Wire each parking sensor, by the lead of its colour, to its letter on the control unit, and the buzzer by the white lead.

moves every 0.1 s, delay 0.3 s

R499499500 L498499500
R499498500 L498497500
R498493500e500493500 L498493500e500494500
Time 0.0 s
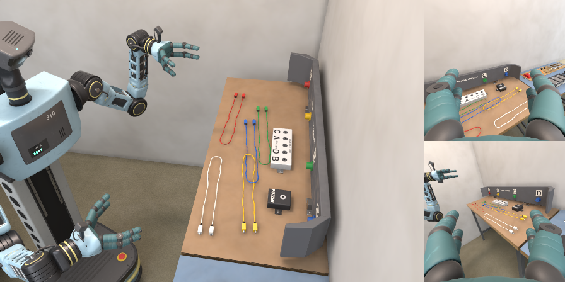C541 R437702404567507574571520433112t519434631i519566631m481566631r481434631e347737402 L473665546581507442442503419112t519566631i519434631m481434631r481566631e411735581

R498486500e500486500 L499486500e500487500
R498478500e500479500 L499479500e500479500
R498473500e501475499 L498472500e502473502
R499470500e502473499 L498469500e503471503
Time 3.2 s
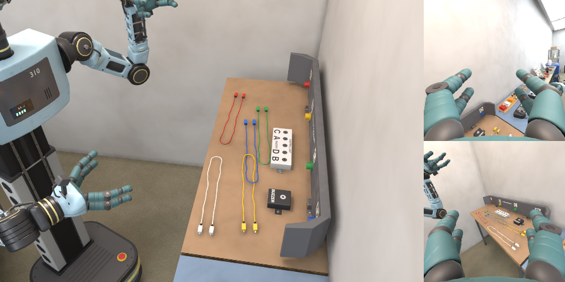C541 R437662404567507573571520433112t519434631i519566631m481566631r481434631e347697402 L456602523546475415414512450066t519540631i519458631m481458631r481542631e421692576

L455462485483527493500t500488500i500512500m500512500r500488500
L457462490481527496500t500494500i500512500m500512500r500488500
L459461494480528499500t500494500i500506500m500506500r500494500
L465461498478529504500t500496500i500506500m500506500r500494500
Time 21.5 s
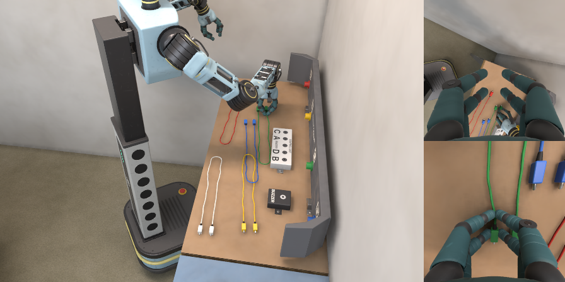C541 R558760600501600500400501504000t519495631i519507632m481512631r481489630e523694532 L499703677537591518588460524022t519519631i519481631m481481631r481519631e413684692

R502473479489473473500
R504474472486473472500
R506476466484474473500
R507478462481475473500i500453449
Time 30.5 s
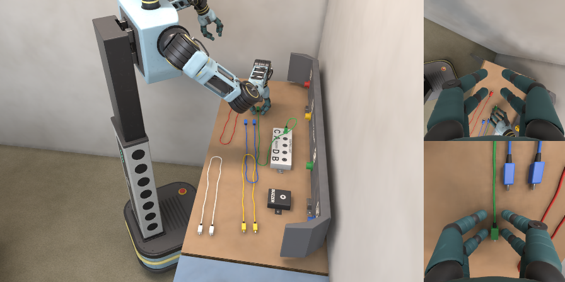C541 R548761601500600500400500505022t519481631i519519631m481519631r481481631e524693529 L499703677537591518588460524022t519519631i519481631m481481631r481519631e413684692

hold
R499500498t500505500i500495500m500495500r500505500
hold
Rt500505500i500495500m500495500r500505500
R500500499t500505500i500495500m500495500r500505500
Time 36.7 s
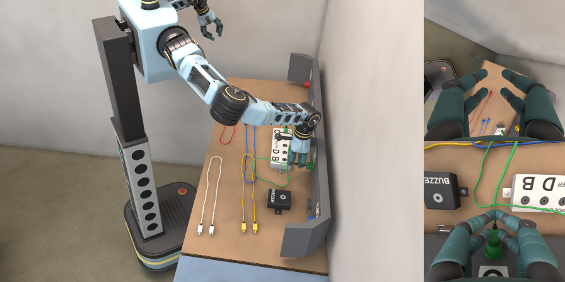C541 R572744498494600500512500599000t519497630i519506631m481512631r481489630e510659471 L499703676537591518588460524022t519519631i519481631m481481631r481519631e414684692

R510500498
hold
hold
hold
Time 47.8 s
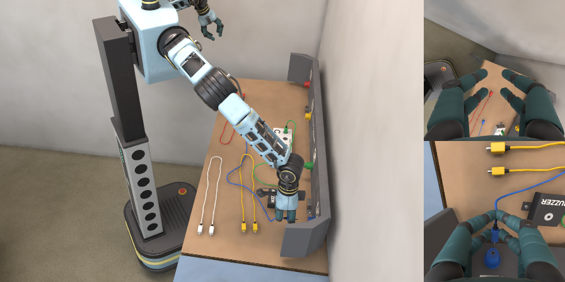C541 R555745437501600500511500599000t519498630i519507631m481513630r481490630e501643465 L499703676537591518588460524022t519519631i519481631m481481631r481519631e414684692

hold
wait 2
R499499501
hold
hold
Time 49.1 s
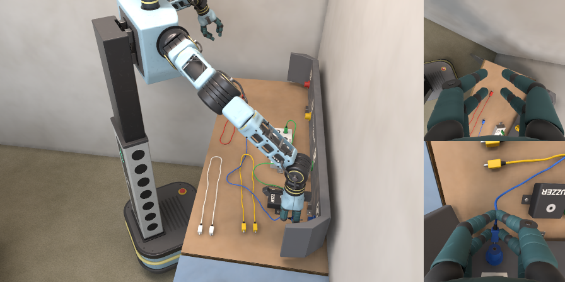C541 R559745437498600500512500599000t519498631i519507631m481513630r481490630e503646466 L499703676537591518588460524022t519519631i519481631m481481631r481519631e414684692

R506499499
R507499499
R508499499
R510499499
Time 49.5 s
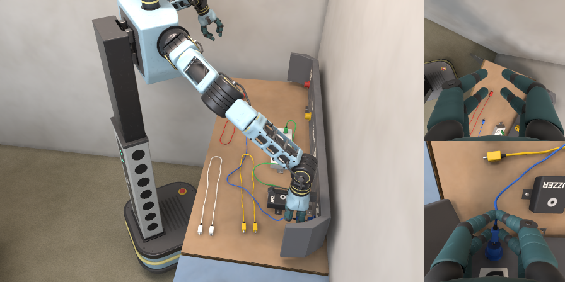C541 R561744436498600500513500599000t519498631i519507631m481513630r481490630e505649467 L499703676537591518588460524022t519519631i519481631m481481631r481519631e414684692

R511500498
R511500498
Rr500546456
R510501499500500499500
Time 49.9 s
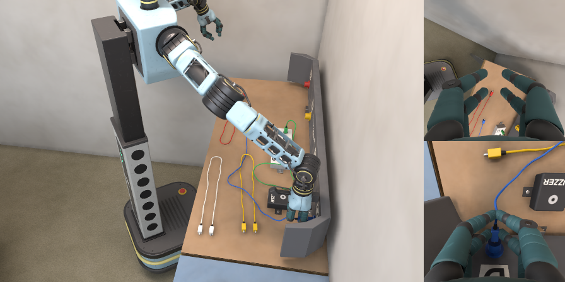C541 R563744436497600500513500599000t519498631i519507631m481513630r481490630e506652468 L498703676537591518588459524022t519519631i519481631m481481631r481519631e414684692

hold
hold
Rm500453456
hold
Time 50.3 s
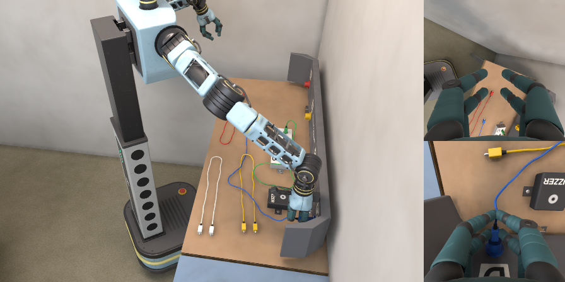C541 R563744436497600500512500599000t519498631i519507631m481512630r481490630e507653468 L498703677537591518588459524022t519519631i519481631m481481631r481519631e414684692

R506499500
R503499500
R501500501
R498499502
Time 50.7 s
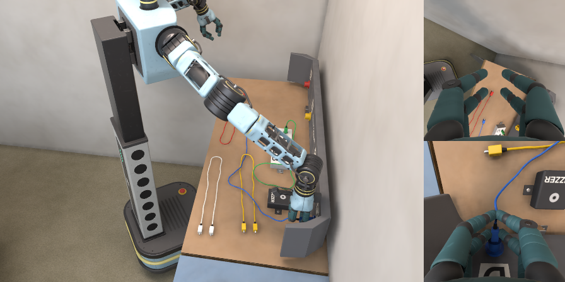C541 R564744436497600500512500599000t519498630i519507631m481512630r481490630e507653468 L498703676537591518588459524022t519519631i519481631m481481631r481519631e414684692

R497499502
hold
hold
hold
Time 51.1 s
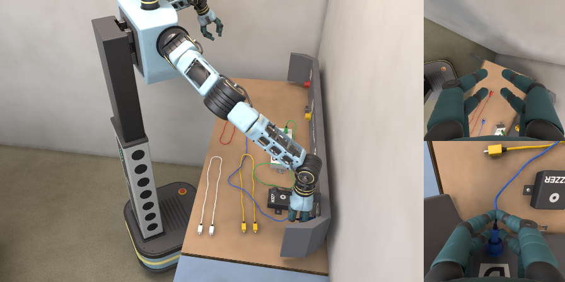C541 R563744436498600500512500599000t519498631i519507631m481512630r481490630e506651467 L499703676537591519588460524022t519519631i519481631m481481631r481519631e414684692

Rt500534471i500453451
R499499501t500526480i500460465m500459469r500539469
Rt500505494i500483489m500481490r500517490
R499497501t500486500i500507499m500503500r500495500
R499491502t500483501i500513500m500507501r500491501
R500483504t500483501i500515501m500508501r500491501
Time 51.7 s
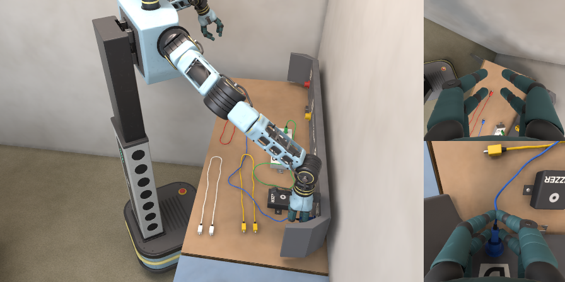C541 R563744436498600500513500599000t519497630i519507631m481513631r481489630e506651467 L499703676537591518588460524022t519519631i519481631m481481631r481519631e413684692

R505474516t500491501
R508469531t500498500i500504500m500502500r500498500
R506473547i500500501
R501480559t500502500i500499500
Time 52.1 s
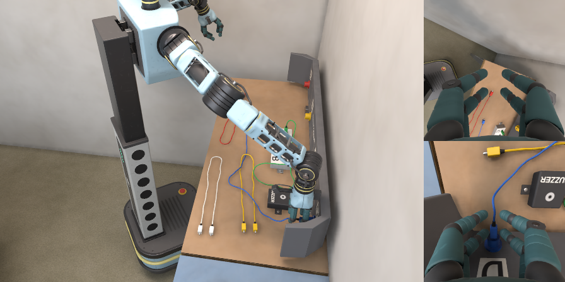C541 R564740438498600500512500599024t519479631i519519631m481519631r481481631e504647466 L499703676537591519588460524022t519519631i519481631m481481631r481519631e414684692

R495487566i500499500
R492492568
R489495568
R487498568
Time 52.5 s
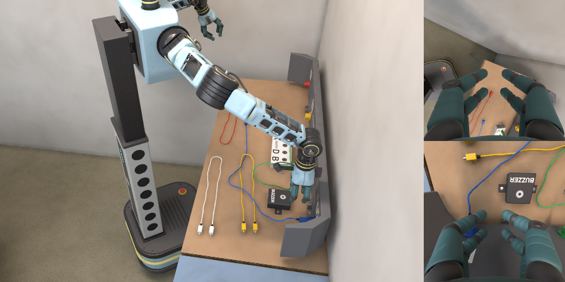C541 R565732457498600499512501599023t519481631i519520631m481520631r481480631e500639465 L499703676537591519588460524022t519519631i519481631m481481631r481519631e414684692

R485500568
R484501568501498500500
R483502568502491497500
R482504568502484494500
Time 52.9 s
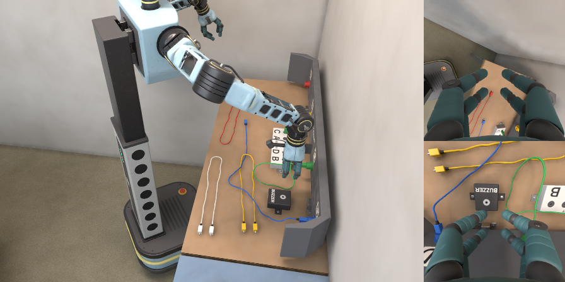C541 R561731480498600499512501599022t519481631i519519631m481520631r481480631e499636465 L499703676537591519588460524022t519519631i519481631m481481631r481519631e414684692

R480506567502477491500
R480507566501473490500
R479508566500471490500
R479509565499471490500
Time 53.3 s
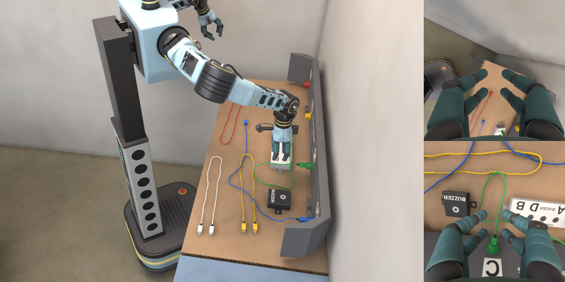C541 R556732501503600500500500600022t519481631i519519631m481520631r481480631e500636465 L499703676537591518588460524022t519519631i519481631m481481631r481519631e414684692

R479509565499471490500
R479509565499470491500
R479511564498469492500
R478512563497468492500
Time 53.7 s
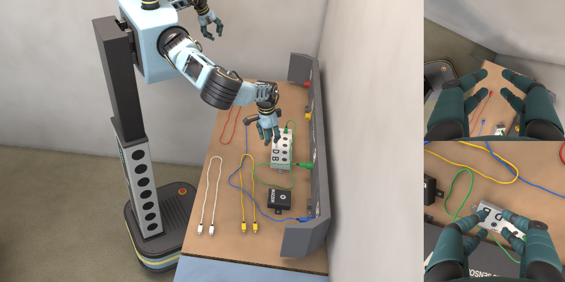C541 R548735527516599503461504592022t519481631i519519631m481520631r481480631e505646467 L499703676537591518588460524022t519519631i519481631m481481631r481519631e414684692

R477513563497466492500e520555527
R477514562497464493500
R477516558497461494500
R477517551497460495500
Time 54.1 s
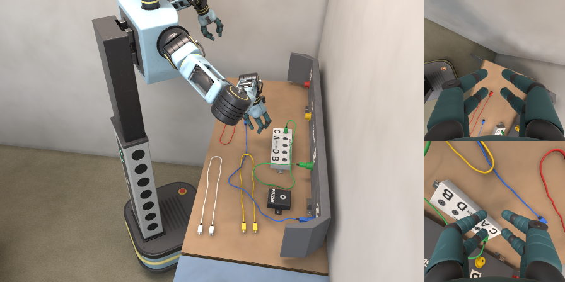C541 R540740550524597507430512570022t519481631i519519631m481520631r481480631e512665474 L499703676537591518588460524022t519519631i519481631m481481631r481519631e414684692

R479517539497463496500
R483514527498468497500
R487511515499475498500
R491508508500482498500
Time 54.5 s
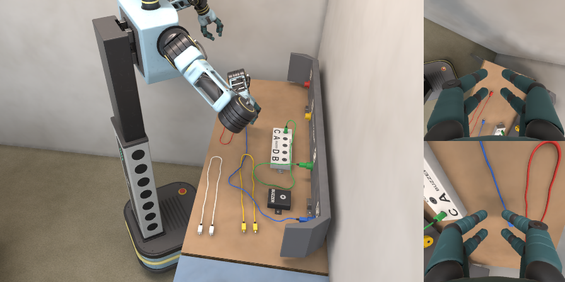C541 R533746569525596515407520530022t519481631i519519631m481520631r481480631e517679485 L499703677537591518588460524022t519519631i519481631m481481631r481519631e414684692

R495504503500490499500
hold
R499500500
hold
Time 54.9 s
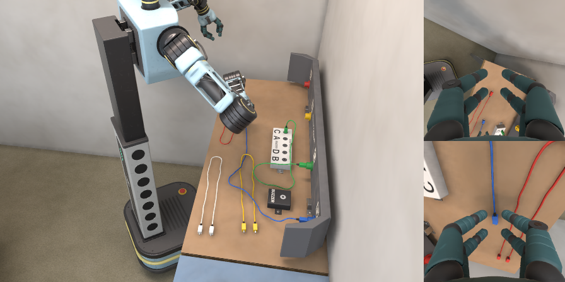C541 R529749573523595520403522505022t519481631i519519631m481520631r481480631e517681487 L499703677537591518588460524022t519519631i519481631m481481631r481519631e414684692

hold
hold
hold
R500500498
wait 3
R500500500497500503500
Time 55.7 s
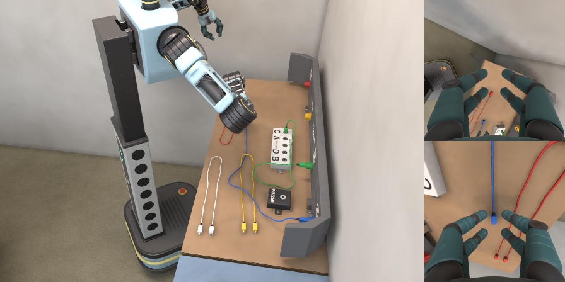C541 R529749573522595520403522504022t519481631i519519631m481520631r481480631e517681487 L499703677537591518588460524022t519519631i519481631m481481631r481519631e414684692

R501501501494500507500
R504505504491500511500
R507510505488500514500
R508515506488500514500
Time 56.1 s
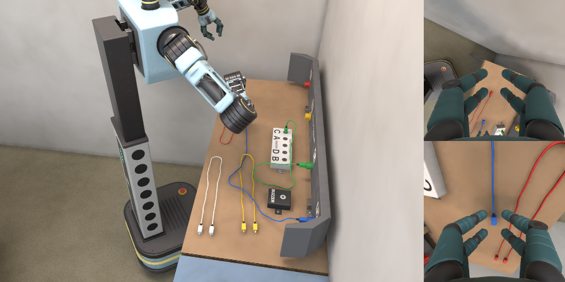C541 R529749573519597517402519504022t519481631i519519631m481520631r481480631e518682489 L499703676537591518588460524022t519519631i519481631m481481631r481519631e414684692

R508519506489500512500
R505520505493500508500
R503519503
R501515501
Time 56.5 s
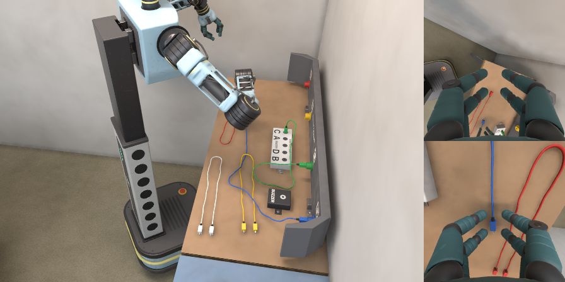C541 R532755575503600503400503502022t519481631i519519631m481520631r481480631e522686498 L499703677537591518588460524022t519519631i519481631m481481631r481519631e414684692

R500511500
hold
hold
hold
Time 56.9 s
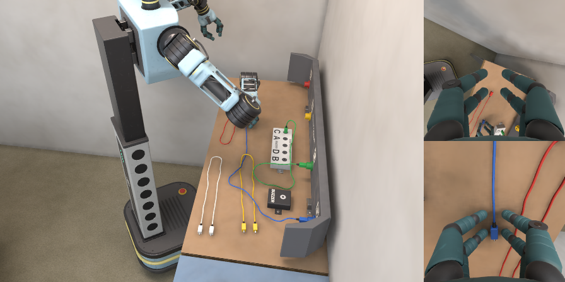C541 R533761576500600500400500502022t519481631i519519631m481520631r481480631e522688502 L499703677537591518588460524022t519519631i519481631m481481631r481519631e414684692

hold
R499500499t500504500i500495500m500495500r500505500
R499500498
Rt500505500m500495500r500505500
R499500500t500505500i500495500m500495500r500505500
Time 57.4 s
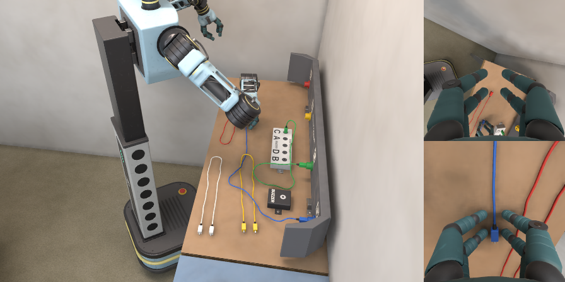C541 R533761576500600500400500502021t519482631i519519631m481519631r481481631e522688502 L499703677537591518588460524022t519519631i519481631m481481631r481519631e414684692

Rt500505500i500495500m500495500r500505500
R500500501t500505500i500495500m500495500r500505500
Rt500505500i500495500m500500499r500500499
Rt500505500i500495500m500500499r500499499
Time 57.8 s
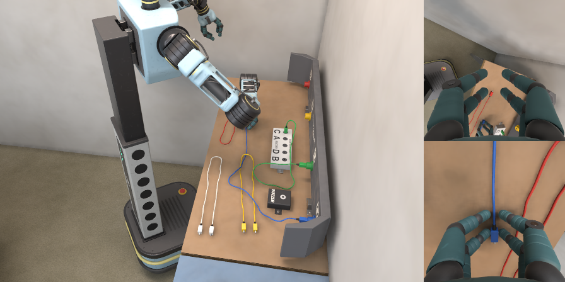C541 R533761576500600500400500502009t519488631i519513631m481514631r481486631e522688502 L499703677537591518588460524022t519519631i519481631m481481631r481519631e414684692

Rt500505500i500495500
Rt500505500i500495500
Rt500506500i500494500
Rt500507499i500493499
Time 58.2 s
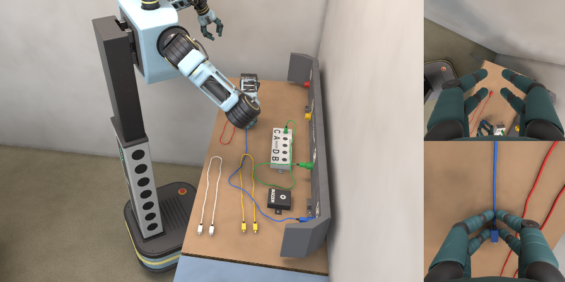C541 R533761576500600500400500502000t519493631i519509631m481514631r481485631e522688502 L499703677537591518588460524022t519519631i519481631m481481631r481519631e414684692

Rt500505498i500493497m500495499r500504499
R499497500500499499500t500521488i500470481m500472486r500527486
R499490499500498498500t500533475i500455460m500457467r500543468
R500480497498493492500t500538468i500450447m500453455r500548456
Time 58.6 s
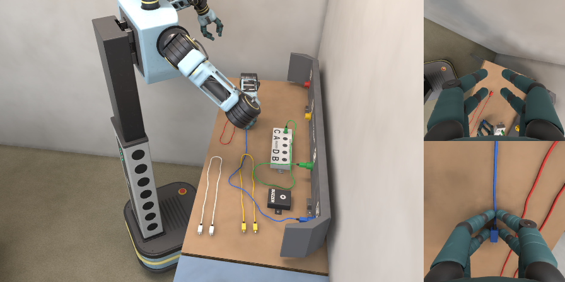C541 R533761576500600500400500502000t519494633i519509633m481514631r481485631e522688502 L499703677537591518588460524022t519519631i519481631m481481631r481519631e414684692

R502473493496485484500i500451448
R506469486493478478500i500452449r500546457
R510469479490475474500t500535470
R514470471487474473500t500534472
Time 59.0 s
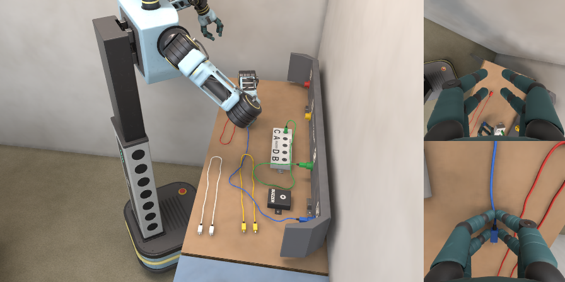C541 R533755575509600498401509494000t519497631i519506631m481511630r481488630e523686501 L499703677537591518588460524022t519519631i519481631m481481631r481519631e414684692

R518472464484475473500
R521475458482476473500
R523477454480477473500
R524480452477478473500
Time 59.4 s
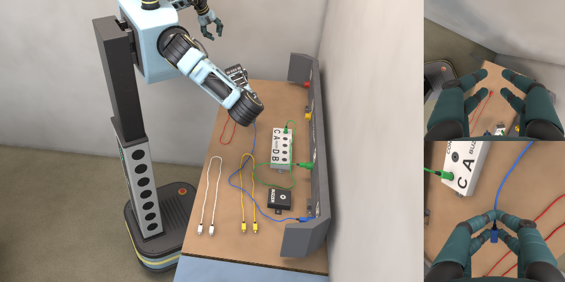C541 R539744566542591493415536461000t519498630i519506631m481511630r481488630e524680495 L499703677537591518588460524022t519519631i519481631m481481631r481519631e414684692

R525484451475480474500
R525489451473482474500
R525492452472484475500
R524497456471486475500
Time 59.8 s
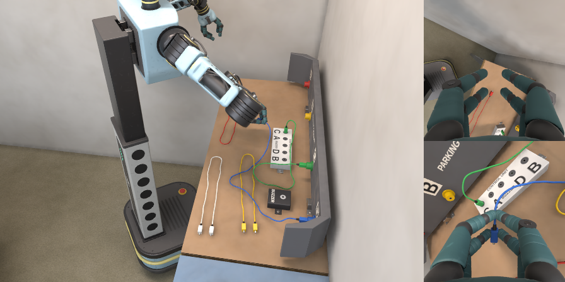C541 R549737550571569488444546431000t519498630i519506631m481511630r481488630e521673485 L499703676537591518588460524022t519519631i519481631m481481631r481519631e414684692

R523501461471488475500
R520506468472490477500
R516509475474493479500
R513512483476495482500e506518516
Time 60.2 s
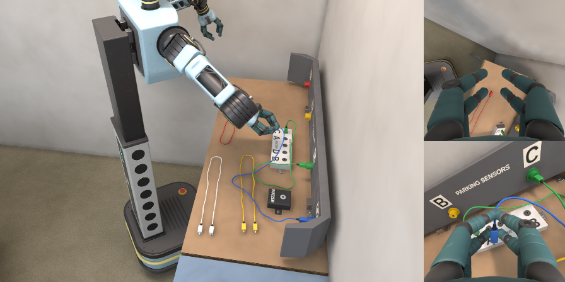C541 R559734534591539485471531409000t519498630i519506631m481511630r481488630e517670480 L499703676537591518588460524022t519519631i519481631m481481631r481519631e414684692

R510513489479497484500
R507512494483499487500
R505511497487500490500
R502508499491500493500
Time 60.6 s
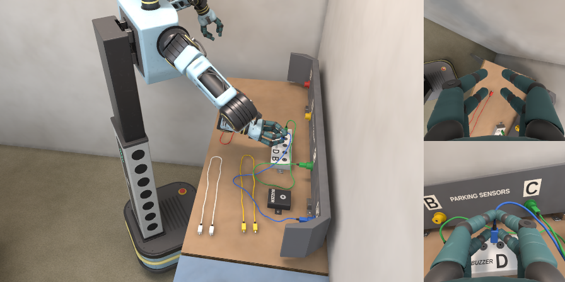C541 R564737527598514484483510402000t519498630i519506631m481511630r481488630e517674482 L499703676537591518588460524022t519519631i519481631m481481631r481519631e414684692

hold
hold
hold
R501505500499500501500
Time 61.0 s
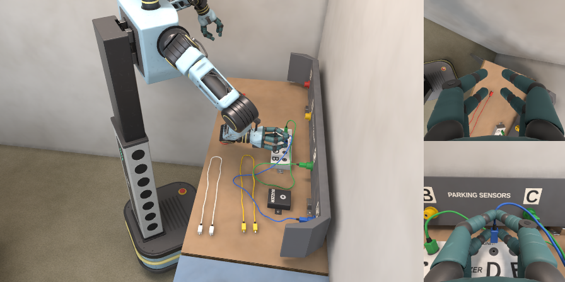C541 R566741526599498484484497401000t519498630i519506631m481511630r481488630e519681489 L499703676537591518588460524022t519519631i519481631m481481631r481519631e414684692

R502510500
R501512500
R500510500499500500500
R499508500
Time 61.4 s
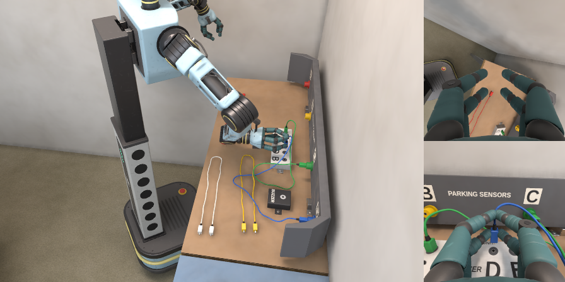C541 R567742526599499484484496401000t519498630i519506631m481511630r481488630e519682490 L499703676537591518588460524022t519519631i519481631m481481631r481519631e414684692

R498508500
R498508500
R498508499
R498509500
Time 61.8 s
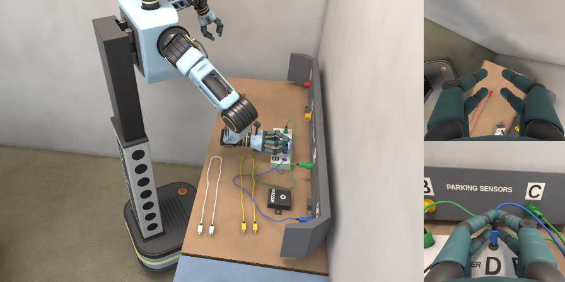C541 R567746527599498484484495401000t519498630i519506631m481511630r481488630e518684492 L499703676537591518588460524022t519519631i519481631m481481631r481519631e414684692

R499511499
R499511499
R500512499
R500509499
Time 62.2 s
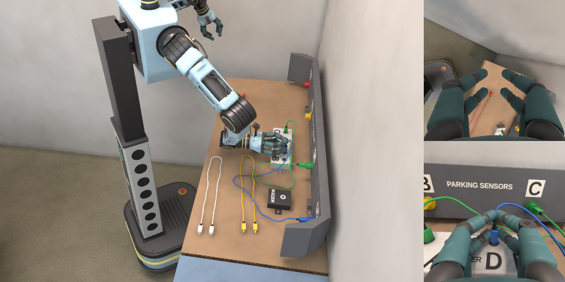C541 R566747527599497484484495401000t519498630i519506631m481511630r481489630e518686493 L498703677537591518588460524022t519519631i519481631m481481631r481519631e414684692

hold
hold
hold
R500505499
